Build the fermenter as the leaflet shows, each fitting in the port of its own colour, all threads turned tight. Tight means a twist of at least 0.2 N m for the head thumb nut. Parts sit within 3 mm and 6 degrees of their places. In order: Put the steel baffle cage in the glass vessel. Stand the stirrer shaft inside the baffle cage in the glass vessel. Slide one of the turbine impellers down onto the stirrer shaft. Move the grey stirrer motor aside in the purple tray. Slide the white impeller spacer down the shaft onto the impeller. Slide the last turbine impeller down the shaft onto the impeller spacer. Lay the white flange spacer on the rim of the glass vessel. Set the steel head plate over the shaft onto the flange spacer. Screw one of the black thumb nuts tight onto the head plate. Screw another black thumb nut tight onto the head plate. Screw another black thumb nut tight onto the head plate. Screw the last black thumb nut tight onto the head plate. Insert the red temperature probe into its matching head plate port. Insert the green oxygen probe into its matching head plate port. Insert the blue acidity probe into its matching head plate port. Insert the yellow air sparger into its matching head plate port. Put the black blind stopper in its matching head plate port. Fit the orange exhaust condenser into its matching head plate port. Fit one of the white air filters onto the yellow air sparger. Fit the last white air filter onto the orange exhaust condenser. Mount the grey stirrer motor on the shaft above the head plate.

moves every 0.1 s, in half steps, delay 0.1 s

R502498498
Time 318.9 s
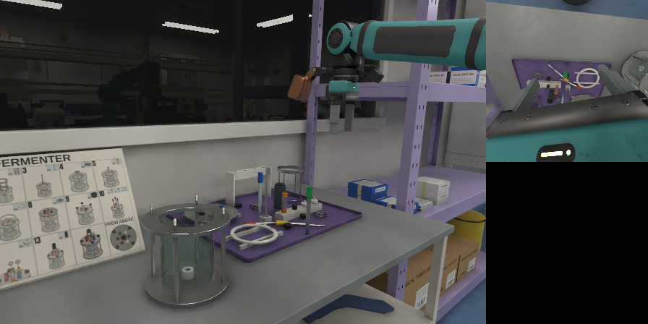C511 R567521470500600500445500417110

B501495495
B502484481
B504469463
B505456448
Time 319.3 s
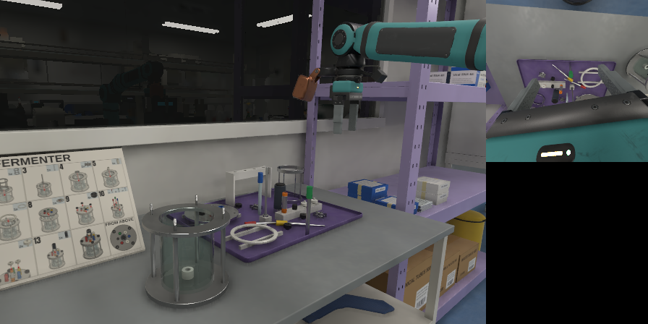C511 R573521476500600500442500419110

B505448439
B505445436
R502496496 B505448439
B504456448
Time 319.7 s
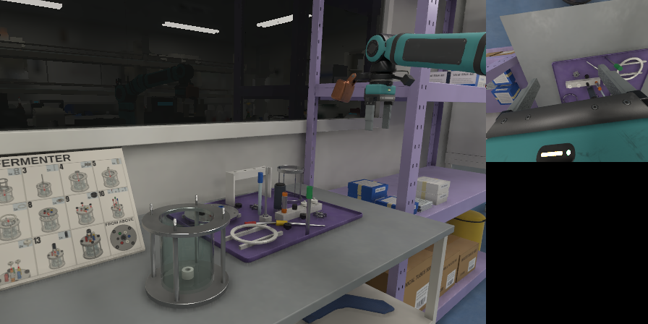C511 R610521508500600500428500430110

B503468462
B502483480
hold
hold
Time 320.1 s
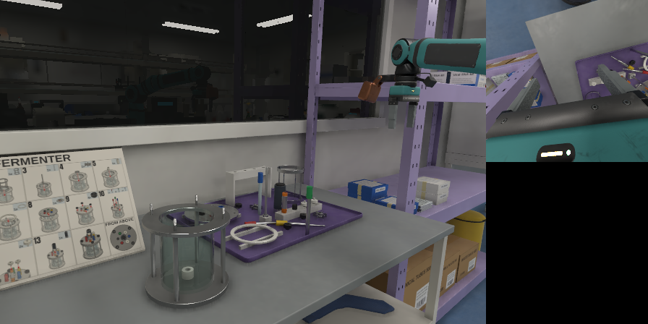C511 R630521521500600500422499437110

hold
hold
hold
hold
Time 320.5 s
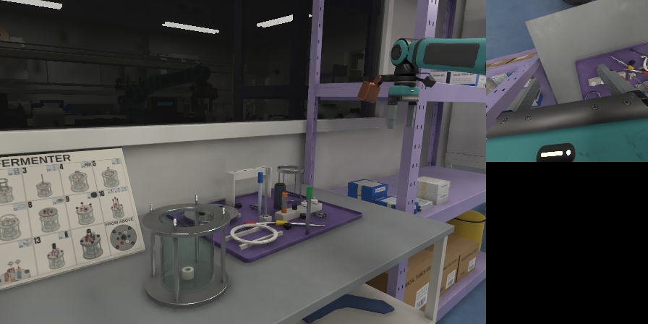C511 R630521520500600500422500437110

R482490509
R459488526500502500500
R427498550500508500500
R402514570500514500492
R385532581500522500500
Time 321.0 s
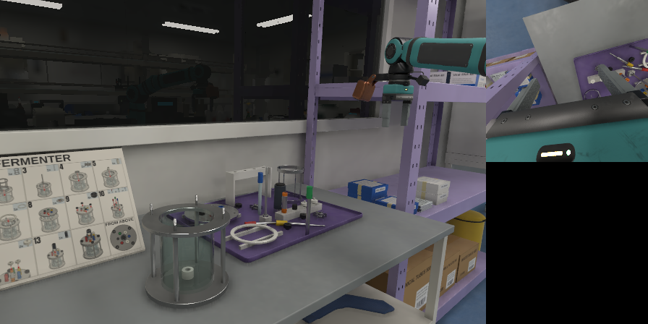C511 R625520524500600500421500438110

R377542585500526500488
R375548585500528500500
R375552585502530502492
R377556585502530502500
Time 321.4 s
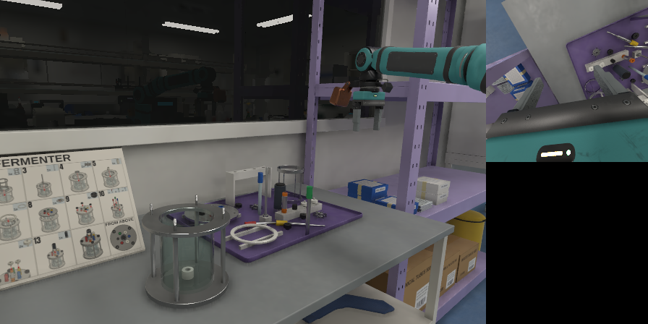C511 R605526538501600499414500449095

R377556585502530502493
R375556587500530500500
R375556587500530500493
R375560587500530500500
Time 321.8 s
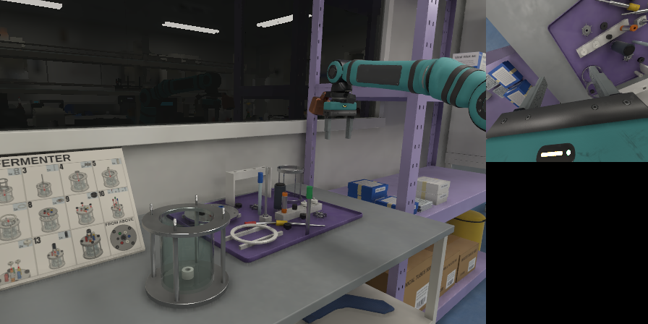C511 R585536552500600500406500465080

R379562585502530502493
R383564581502530502500
R388566577502528502500
R404564566500520500500
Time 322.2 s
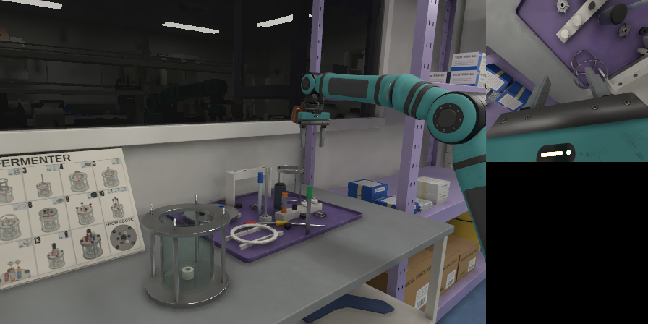C511 R565546567500600500402500481066

R423562553500514500500
R448552535
R467542520
R484526509
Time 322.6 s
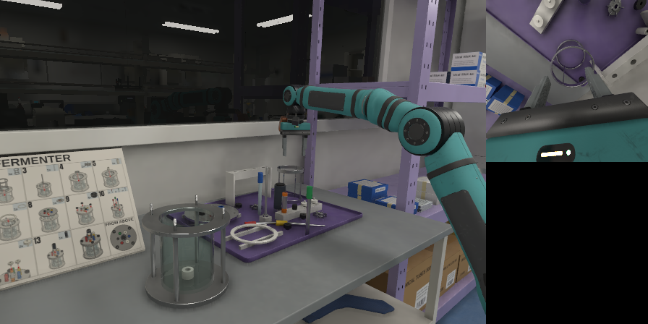C511 R552556576501600499400500491066

R494512502
hold
hold
hold
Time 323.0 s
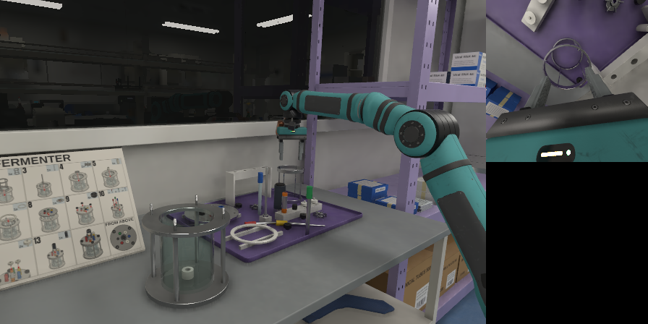C511 R549560578500600500400500491066

hold
hold
R502494496
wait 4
R502514500500492500500
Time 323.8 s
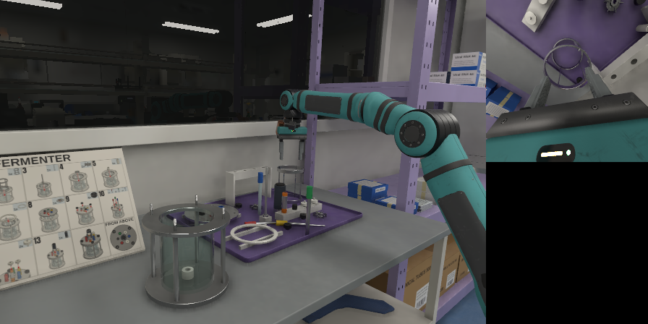C511 R550559578500600500400500491066

R502532504502484500500
R502550504
R500556504
R500548500500496500500
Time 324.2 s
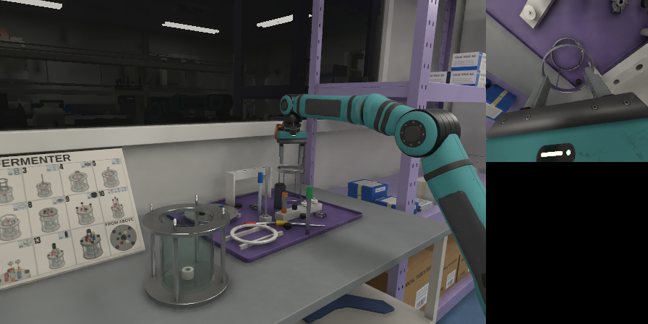C511 R550565578500600500401500485066

R500536500
R500520498
hold
hold
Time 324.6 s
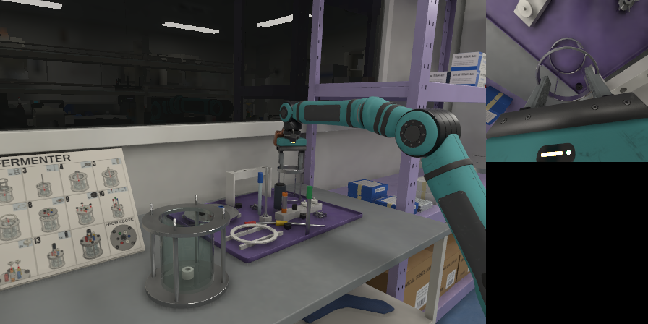C511 R550571579500600500401500484066

hold
R500498498500500500516
hold
hold
hold
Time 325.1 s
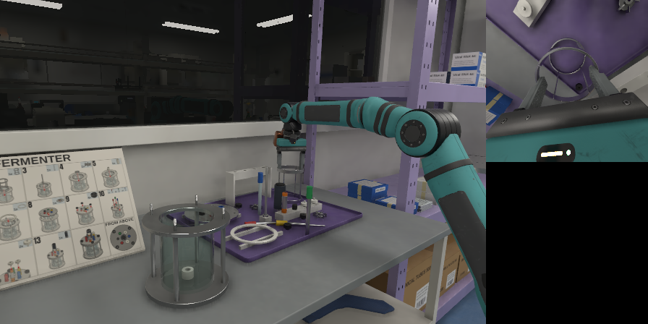C511 R550571579500600500401500484079

R502492498500500500512
R502470498
R502438498
R500396496
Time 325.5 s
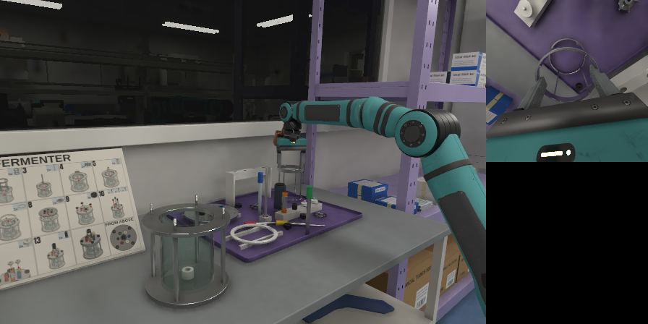C511 R550570579501600500401500484082

R500364494
R499348478
R499348454
R501368416500502500500
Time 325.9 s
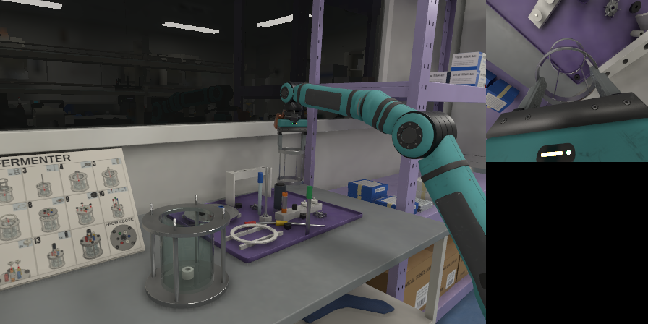C511 R550549577500600500401500484082

R501392382
R501422354502504500500
R501444340502506500500
R500462334500508500500
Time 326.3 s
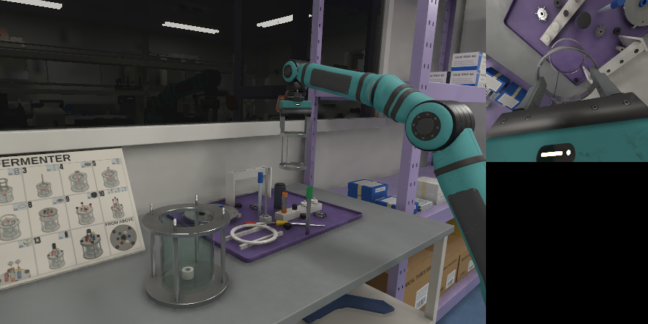C511 R550533559500600500401501485082

R498474332500508500500
R494480332500508500500
R486480331500508500500
R474480331500508500500
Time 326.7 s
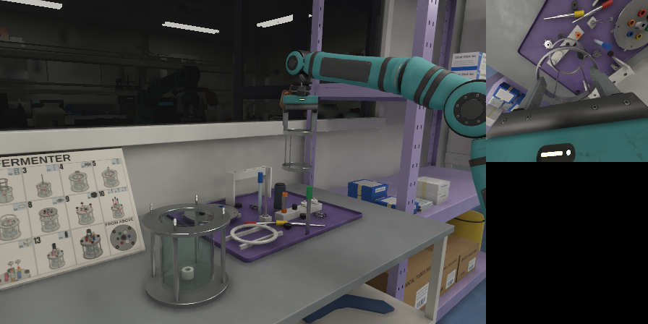C511 R549529532501600501401501490082

R462480336500508500500
R449480341500508500500
R437480345498508500500
R425478350498508502500
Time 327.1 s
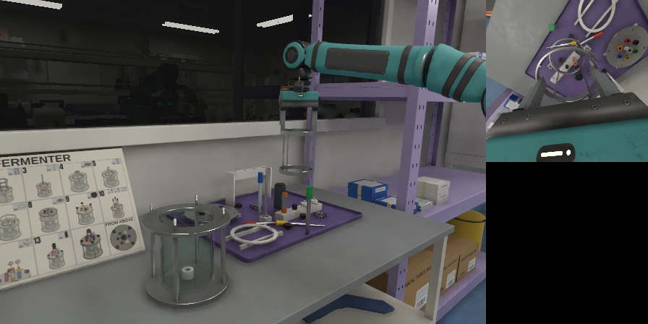C511 R543526506501600501400501495082

R415478355498508502500
R406478359500508500500
R398478366500508500500
R392478370500508500500
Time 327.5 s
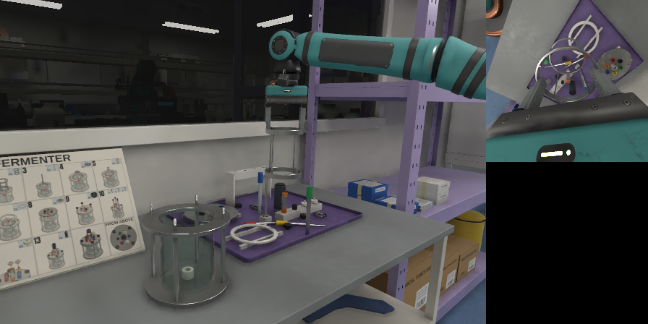C511 R529524482501600501400501499082

R390478372498508502500
R388478374498508502500
R386478374498508500500
R386478374498508500500
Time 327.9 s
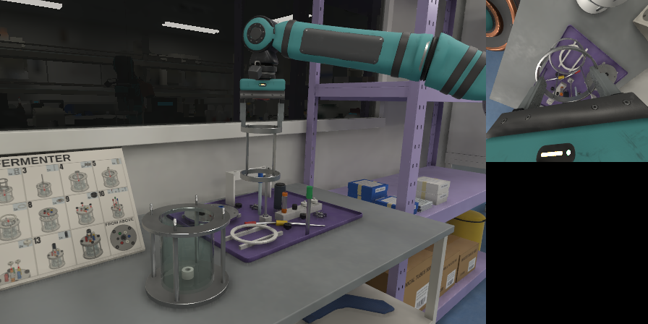C511 R511521462500600501400500504082

R386480374500508500500
R386484374500508502500
R388490374
R389504378498506500500
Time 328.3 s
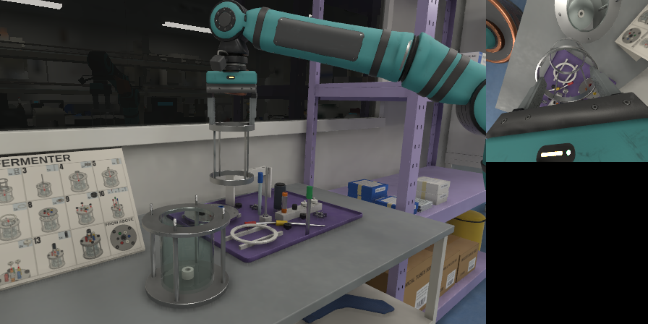C511 R493518441501600501400501509082

R395516384
R412536403498504500500
R433550424
R459552452
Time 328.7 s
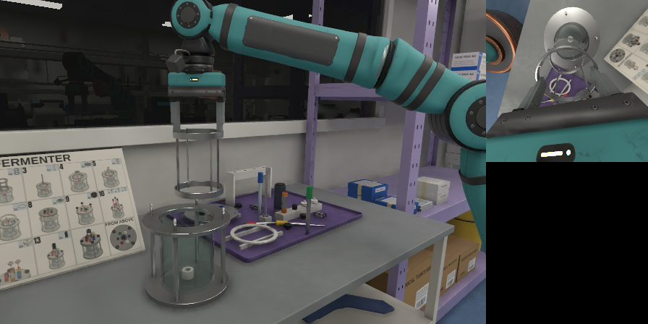C511 R477522423501600501401501511082

R479546475
R491528490
hold
hold
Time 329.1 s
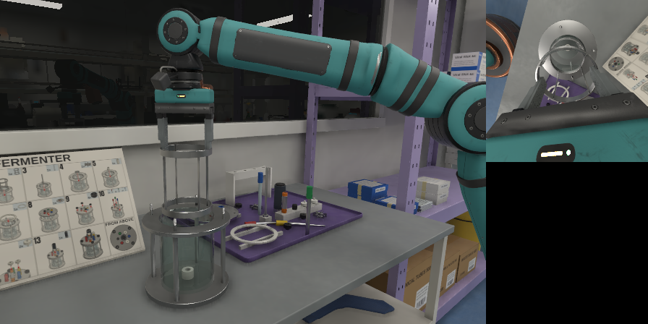C511 R473529419501600500401501511082

hold
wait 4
R504520500
R504544500
R504568500
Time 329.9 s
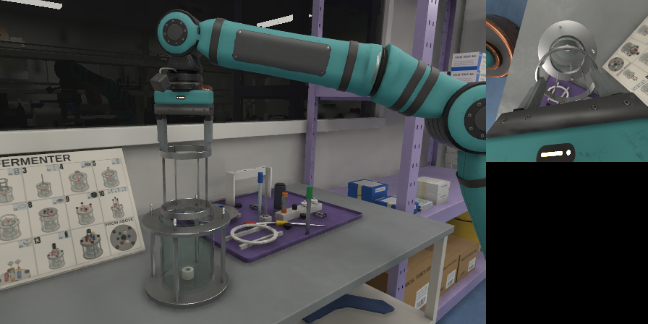C511 R472530419501600500401501511082

R504578500
R502584500
R502588500
R502590500
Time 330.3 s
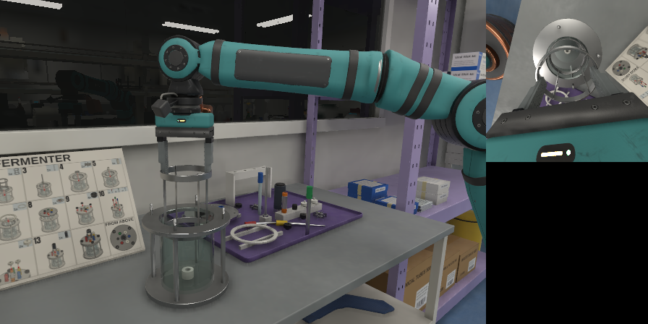C511 R472543419501600500401501511082

R504588500
R504584500
R504578500
R504564500
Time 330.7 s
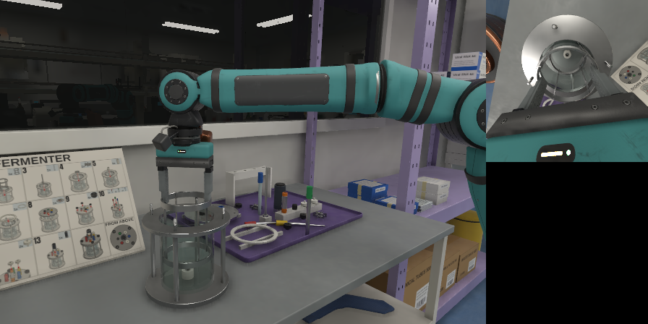C511 R472558419501600500401501511082

R504546500
R504524500
hold
hold
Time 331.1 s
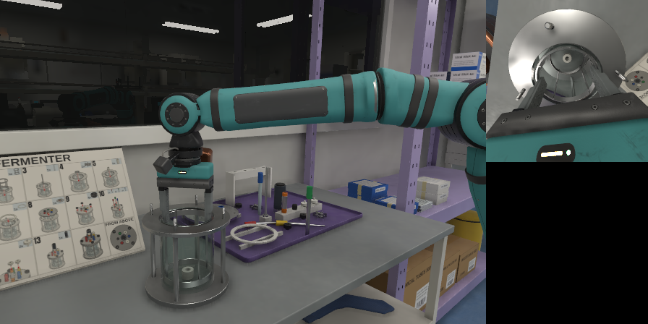C511 R472567419501600500401501511082

hold
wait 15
R502496500500500502490
R502496500500500502490
R504496500500500500493
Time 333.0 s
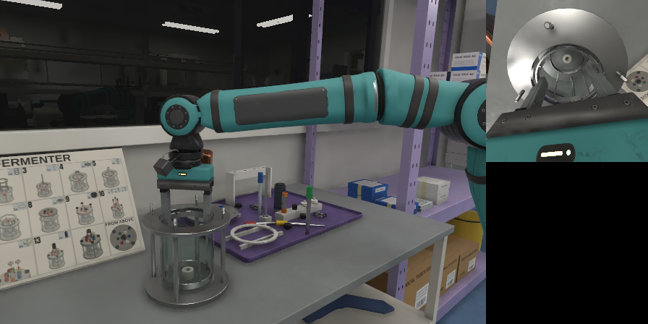C511 R472568419500600500401500511072

hold
hold
R504480502
R506454508
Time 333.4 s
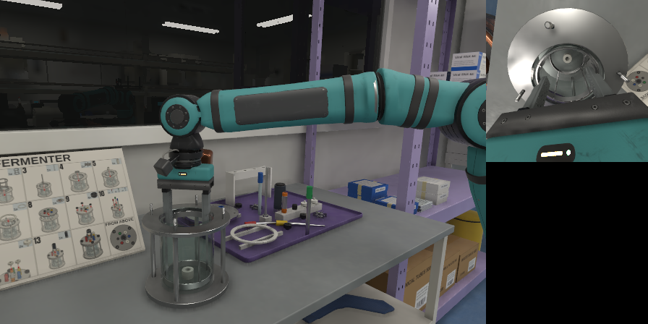C511 R473568419501600500401501511070

R518426529
R531408558500498500496
R547410589
R561422613500498500493
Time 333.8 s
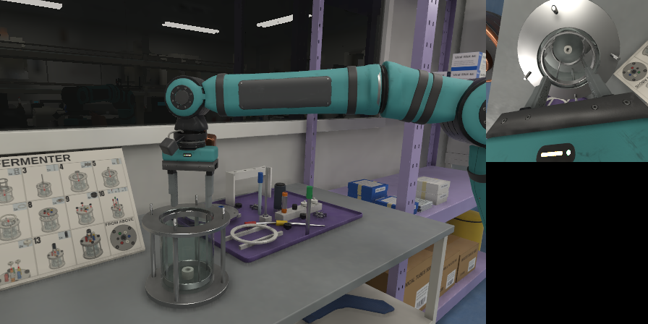C511 R475557425500600500401500511066

R570440628
R574454636500498500494
R574466640
R576474640502498500493
